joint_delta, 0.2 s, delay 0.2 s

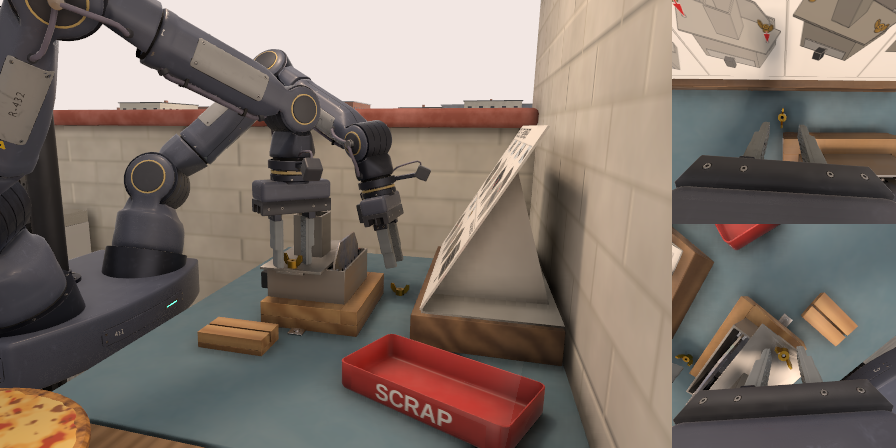R joints -19 40 19 91 149 -67 97, 444 1 953, 0 0 -100, -71 -71 0, 36. L joints 16 39 29 90 130 -53 30, 569 199 911, 25 -2 -97, -8 -100 0, 40. Torso joints 482. Camera 719 -690 1154, -28 94 -20, 96 29 1

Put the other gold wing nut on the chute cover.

R496465512484482452443500 L496553471488465536519460
